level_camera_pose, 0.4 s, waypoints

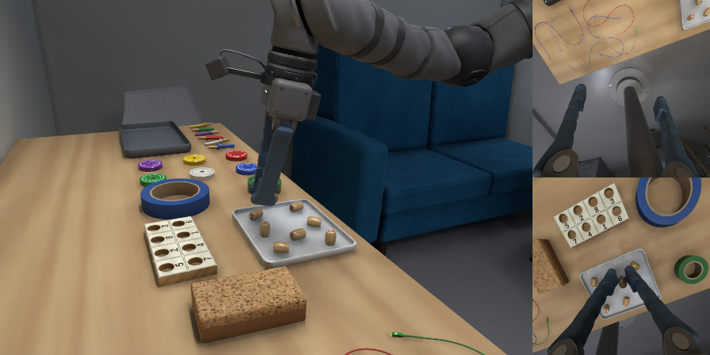R -2 225 519, -19 98 -2, -13 0 99, 15. L 279 41 258, 0 100 0, 12 0 99, 124. Camera 289, 0 37 93, 100 -1 0
R500556380481598498487500599015 L570510314500600500512500599124

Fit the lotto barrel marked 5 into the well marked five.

R485553366437577491486500599013
